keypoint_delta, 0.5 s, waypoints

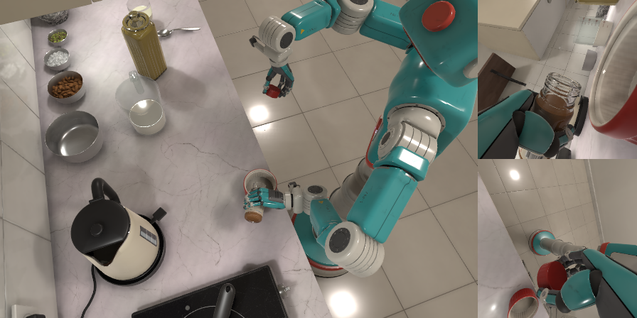R 74 688 539, -39 82 -41, 76 54 36, 33, tips 10 11 82, 13 53 83, 2 54 83, -8 46 80, -18 48 72. L 17 826 290, -75 64 -20, 66 69 -29, 13, tips 11 -15 79, 14 -39 80, 3 -38 81, -8 -44 79, -18 -50 72. Camera 1807, -1 89 45, 100 1 0

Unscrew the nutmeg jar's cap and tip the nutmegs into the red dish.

R500500500511508506488492495t499522494i500485497m500493499r501498499l500500500 L511526553472397419493426428t506461476i499521489m500506497r500503499l500503500
